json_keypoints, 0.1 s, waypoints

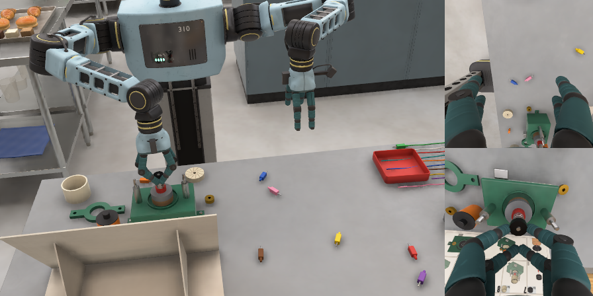R 538 -57 160, 18 2 -98, -11 99 0, 22, tips 19 -20 130, 19 18 131, -19 6 127, -19 -6 127. L 409 331 236, 0 0 -100, 100 0 0, 112, tips 19 66 131, 19 -66 131, -19 -66 131, -19 66 131. Base. Camera 1477 75 885, -82 3 -57, 8 99 -6
{"right": {"points": [517.3, -58.6, 277.6, 540.7, -77.4, 159.6, 536.0, -35.7, 159.5], "thumb": [18.7, -19.7, 130.2], "index": [18.6, 18.4, 131.1], "middle": [-18.6, 5.8, 127.2], "ring": [-18.6, -6.3, 127.1]}, "left": {"points": [409.5, 331.5, 355.8, 475.2, 331.1, 235.8, 343.5, 331.2, 235.9], "thumb": [18.6, 66.1, 131.0], "index": [18.6, -66.1, 131.0], "middle": [-18.6, -66.1, 131.0], "ring": [-18.6, 66.1, 131.0]}, "base": [0.0, 0.0, 0.000]}

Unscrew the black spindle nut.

{"right": {"points": [517.3, -59.7, 277.8, 542.5, -59.2, 159.7, 527.2, -36.9, 159.6], "thumb": [18.7, -5.3, 124.5], "index": [18.6, -7.6, 119.1], "middle": [-18.6, -7.0, 119.7], "ring": [-18.6, 6.3, 119.6]}, "left": {"points": [409.3, 330.8, 356.1, 475.0, 330.4, 236.0, 343.3, 330.5, 236.1]}, "base": [-0.2, -0.6, 0.000]}
